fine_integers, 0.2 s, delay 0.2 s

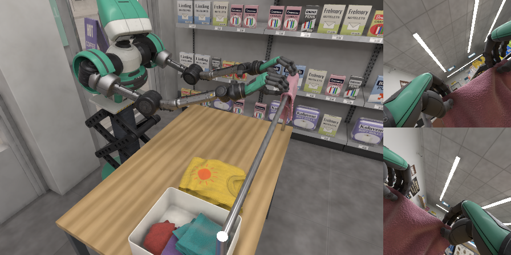R 860 -32 318, 92 21 -33, 32 7 94, 9, tips 16 35 124, 21 57 124, 4 61 125, -13 58 122, -27 58 109. L 862 126 318, 89 -21 -41, -40 9 -91, 7, tips 16 -37 123, 21 -59 125, 4 -60 124, -13 -58 122, -28 -58 109. Base. Camera 929 -877 666, -40 74 -55, 88 47 -2
86024,-3182,31842,13153,16416,11638,920,1579,3488,12373,2110,5734,12442,419,6083,12515,-1287,5799,12228,-2727,5848,10941,86200,12620,31842,-13622,17156,-11054,737,1624,-3699,12278,2111,-5910,12461,385,-5962,12447,-1286,-5784,12160,-2787,-5815,10905,0,0,0

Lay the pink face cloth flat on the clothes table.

85732,-3199,31890,13165,16410,11646,41,1578,4488,12073,2109,5434,12342,421,5803,12439,-1287,5499,12128,-2731,5798,10941,85911,12609,31912,-13625,17148,-11067,40,1620,-4381,12080,2111,-5510,12361,385,-5763,12446,-1286,-5584,12160,-2787,-5715,10905,-2,14,4
